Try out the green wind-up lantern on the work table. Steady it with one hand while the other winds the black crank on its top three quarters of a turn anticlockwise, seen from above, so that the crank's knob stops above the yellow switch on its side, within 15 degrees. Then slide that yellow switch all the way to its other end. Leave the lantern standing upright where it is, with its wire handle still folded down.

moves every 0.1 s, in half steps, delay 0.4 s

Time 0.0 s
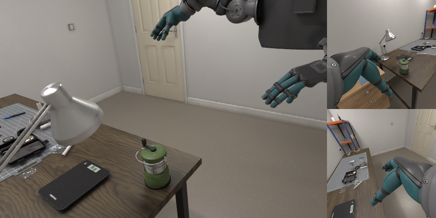C524 R491528480437573476464500593096t515488623i521606624m504606625r487607622e518481554 L573567393448583522578536551096t515512623i521394624m504394625r487393622e697582397

hold
B504500494
B515500480
B529500462
B541501447
B547503439
B547505438
B541506444
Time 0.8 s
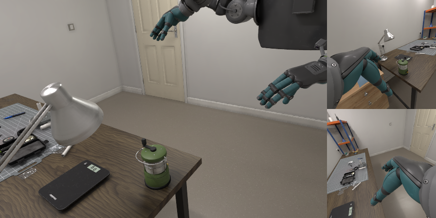C524 R488528484435573479469500595096t515488623i521606624m504606625r487607622e519481556 L565567393450583524581536546096t515512623i521394624m504394625r487393622e688582389

B531505457
B517504476
hold
hold
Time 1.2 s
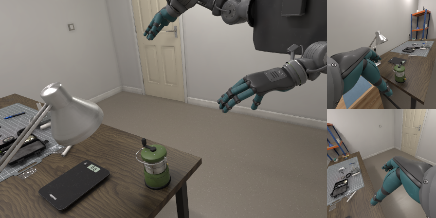C524 R478528494432573492488500599096t515488623i521606624m504606625r487607622e522481560 L536566390455583534588536530096t515512623i521394624m504394625r487393622e660582366

hold
hold
hold
hold
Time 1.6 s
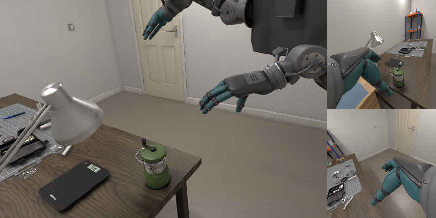C524 R478528496432573494491500600096t515488623i521606624m504606625r487607622e524481560 L533567391456583535589536528096t515512623i521394624m504394625r487393622e653582361

hold
hold
Lt517491502i501493497m500497500
Lt548461497i502480490m500484497r499493498
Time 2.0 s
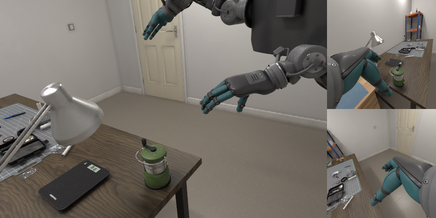C524 R478528496432573494491500600096t515488623i521606624m504606625r487607622e524481560 L533567390456583535589536528096t515512623i521394624m504394625r487393622e653582361

Lt560431479i504471482m500471491r498479491
Lt539411459i505469476m500462482r496474486
Lt499420455m500470481r496473481
Lt481449470r497483486
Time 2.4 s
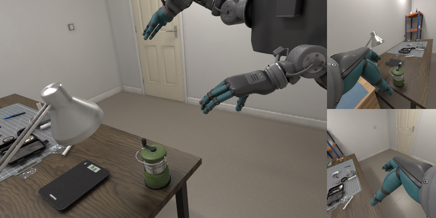C524 R478528496432573494491500600096t515488623i521606624m504606625r487607622e524481560 L533567390456583535589536528096t535502625i522388622m504389625r487392621e653582361

Lt483479488i500497496r499494495
Lt494497500i497507507m500506505r500502502
Lt494511509i491537523m500543522r501521514
Lt487526512i492570525m500589508r504571513
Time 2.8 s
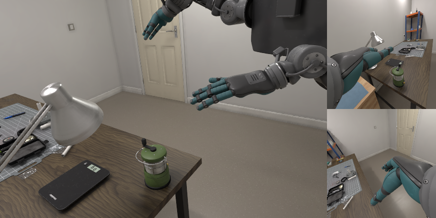C524 R478528496432573494491500600096t515488623i521606624m504606625r487607622e524481560 L533567390456583535589536528035t567405579i526360602m504349605r483360602e653582361

Lt476539507i495579514m502595470r506594479
Lt468545496i499552502m503563450r506574453
Li499523497r503531452
Lt484519494i500507498
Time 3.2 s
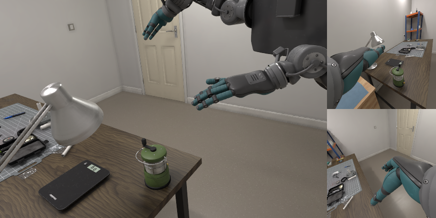C524 R478528496432573494491500600096t515488623i521606624m504606625r487607622e524481560 L533567390456583535589536528000t551416589i517410628m503416623r485407620e653582361

Lt494505497m500501496r500500492
R498502499 Lt497502497i501505498m500500498
R491512492497496498500e504490498 L492502504497502501500
R478528483493490493500e506480494 L484502509494506501500i500504499
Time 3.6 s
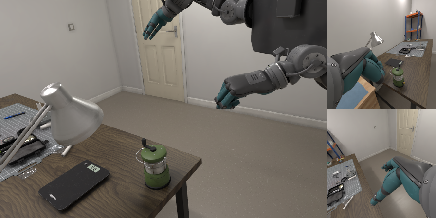C524 R478528496432573494491500600096t515488623i521606624m504606625r487607622e524481560 L533567390456583535589536528000t523454582i517448626m506456576r490460568e653582361

R462548470488480489500e506478492 L474504517492512502500t500501500i500503499
R450564459485472487500e495500497 L467506521489514502500
R448572455482468488500 L460508524486516503500i500499500
R449574454482468490500 L460506524486516503500
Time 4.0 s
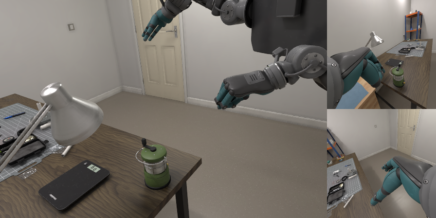C524 R476531494434575490487503599096t515488623i521606624m504606625r487607622e524479559 L532567391456583534590537525000t521455580i517452624m506456574r490460566e651582360

R452576453480466494500e479572517 L460506524486516503500
R455576455481466497500e482578519 L461508522486516503500
R461576457482466498500 L462508525486516503500
R464574457483464500500 L462508525486516503500
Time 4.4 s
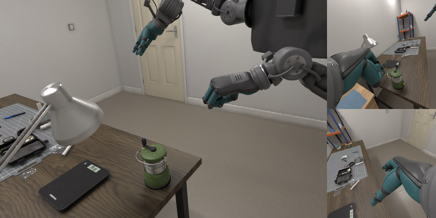C524 R464547483447577466465517592096t515488623i521606624m504606625r487607622e521483559 L523569396459586530591540510000t521456581i517452624m506456574r490460566e642581359

R469574457481464504500 L460508524486516503500
R475574459481466504500 L461510522486516503500
R482572459481466504500 L463510523486516503500
R484570460481466507500 L463510523486516503500
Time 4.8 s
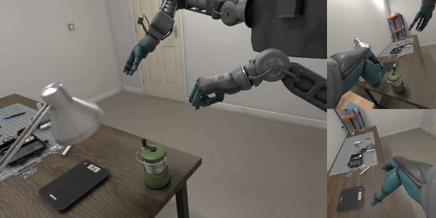C524 R457561474458573447446527580096t515488623i521606624m504606625r487607622e518497562 L516570401461588527591542496000t521456581i517452624m506456574r490460566e633579359

R490570462482466509500 L462508525488516504500
R497570464481468511500e518596512 L462510525488516504500
R505568465481468511500e522592507 L462512525486516503500
R508566467481468511500e525590502 L461510522486516503500
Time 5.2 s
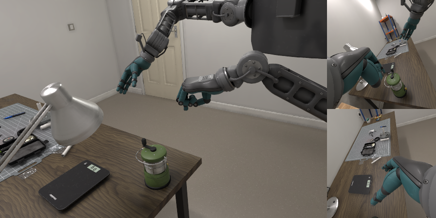C524 R453576465472564429428535560096t515488623i521606624m504606625r487607622e518511564 L507572406462590522589542481000t521456581i517452624m506456574r490460566e624576359

R512560467481468514500e529586500 L461510522486516503500
R517560471481468514500e536588497 L463512523486518503500
R522556471481468514500e537588491 L463514523486516503500
R523554470481470514500e533582484 L463514523486516503500
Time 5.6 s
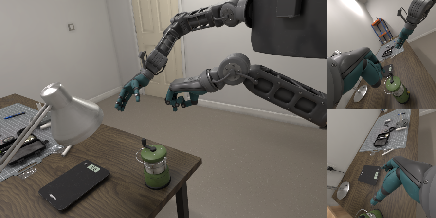C524 R455590458486552416414535536096t515488623i521606624m504606625r487607622e522531566 L499574411463591517585541467000t521456581i517452624m506456574r490460566e615573360

R523552470481470514500e521564480 L463514523486516503500
R521548468482470517500 L464516521486516503500
R520544467482472517500 L463518523486516503500
R519544465482472517500e471516464 L464520521486516503500
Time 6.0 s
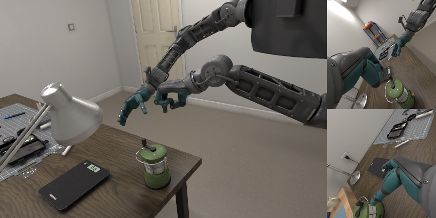C524 R460602451503540408405530510096t515488623i521606624m504606625r487607622e529548564 L491577416463592512579538452000t521456581i517452624m506456574r490460566e606568362

R516542465482472517500e460510456 L467522521486516503500
R513540466482474517500e460512449 L468524519488516504500
R513534466483474515500e465518445 L474528517489516502500
R513530466484476513500e471520447 L482530512489514502500
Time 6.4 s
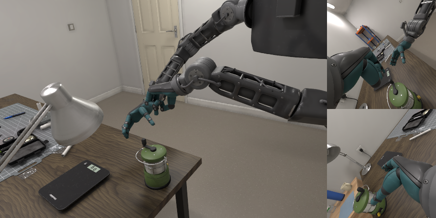C524 R465611444519529406403518486096t515488623i521606624m504606625r487607622e526555558 L483581420463593507572534439000t521456581i517452624m506456574r490460566e598564365

R511520473489482509500e480516458 L488524507492510502500
R507512486493490507500e489510473 L495516504494506501500
R503506495498496503500
hold
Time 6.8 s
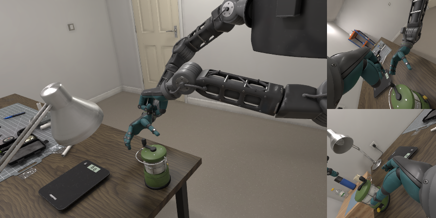C524 R469619436536518409407503464096t515488623i521606624m504606625r487607622e519558547 L477588424462592503563528428000t521456581i517452624m506456574r490460566e592561370

hold
hold
hold
R505506489 L500502500
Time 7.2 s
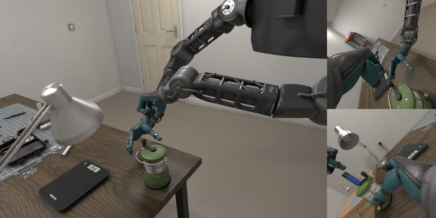C524 R470620435538518409408500461096t515488623i521606624m504606625r487607622e517560543 L477589424462592502562527426000t521456581i517452624m506456574r490460566e591561370

R512514475e493508481
R522520457e488510471 L501504498
R525522445e489514463 L499506497
R530522438e494520459 L499510497
R530518438 L500512500
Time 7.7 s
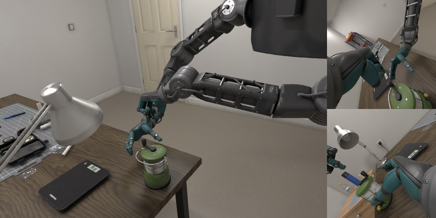C524 R471622432538518409408500461096t515488623i521606624m504606625r487607622e517560541 L477589424462592502562527426000t521456581i517452624m506456574r490460566e591561370

R525512445 L498514499
R520510453 L499514497
R512506467 L499516497
R508502481t500505501i500495501m500494500r500494500 L498518496
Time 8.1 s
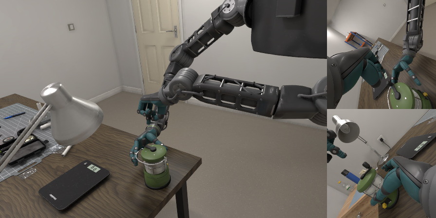C524 R477626420538517409408500461096t515488623i521606624m504606625r487607622e516564533 L477591423462592502562527427000t521456581i517452624m506456574r490460566e592561371

R504500493t500512501i500488501m500488500r500488500 L497518498
R501500498i500486501m500488500r500488500 L498518499
Rt500513500i500488500m500488500r500488500 L499518497
Rt500499500i500503500m500488500r500502500 L499516497
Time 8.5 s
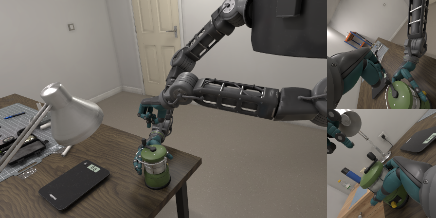C524 R480627413538517409408500461096t515489623i521604625m504605625r488605622e517568529 L477595423462592502562527427000t521456581i517452624m506456574r490460566e592562371

Rm500488500
Rt500511501i500494500m500500499r500498500
Rt501530500i500483500m500499499r500497500 L500500500
Rt502544496i499476499m500495499r500495501
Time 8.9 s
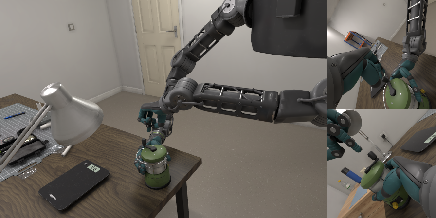C524 R480627412538518409408500461079t515498624i521593625m504591625r487597621e517568529 L476598422462592502562527427000t521456581i517452624m506456574r490460566e593563372

Rt502543495i499479500m500490500r500493501 L500502500
Rm500489500 L500512500
Rt501540495i500478500 L502524501
Rm500489499 L500530500
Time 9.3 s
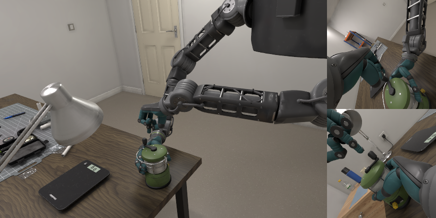C524 R481627412538518409408500461074t516501624i521591625m504591625r487598621e517568529 L476599422462592502562527426000t521456581i517452624m506456574r490460566e593563372

L496530499
L489520498e492496504
L480510494e484484502
L466500482e473470504
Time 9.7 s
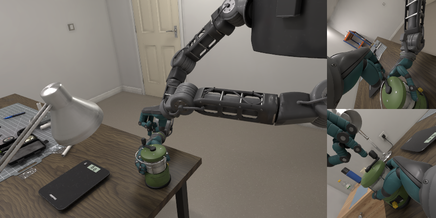C524 R480627412538518409408500461074t516502624i521592625m504590625r487597622e517568529 L476604422462592502562527426000t521456581i517452624m506456574r490460566e593564373

L461500472e469462506
Rt499540495r501493501 L465498459i499497501e474462499
L476500450e484470492
L491498446e496478481
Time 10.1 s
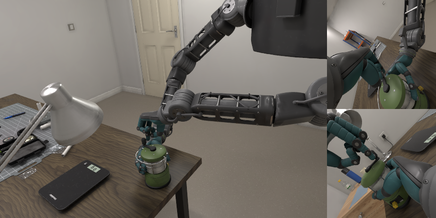C524 R480627412538518409408500461074t516502624i521592625m504590625r487597622e517568529 L472606421462592502562527426000t521456581i517452624m506456574r490460566e590561374

L505500443i500498501e509490472
L519500447e523502462
L533502455e535510456
L542502466i500504499
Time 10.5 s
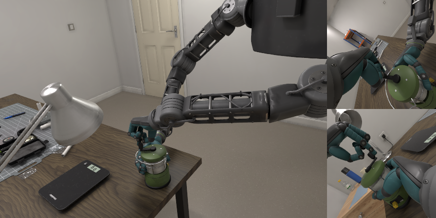C524 R480627412538518409408500461074t515502624i521592625m504590625r488597622e517568529 L467605410462592502562527426000t521456581i517449625m506456574r490460566e586555373

L550502476i501506498
L553502492i501506498
L554500505i501506498
L553500521i500503499
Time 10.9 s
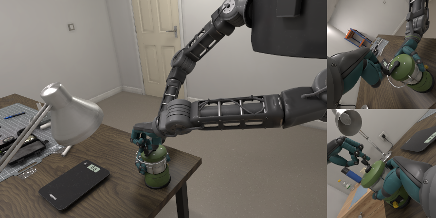C524 R480627412538518409408500461074t515502624i521592625m504590625r488597622e517568529 L475606401461592502562527426000t521456581i517448626m506456574r490460566e592556364

L545500533i500503499
L533500544i500503499
L523500552i500502499
L508500553i500499500e492504509
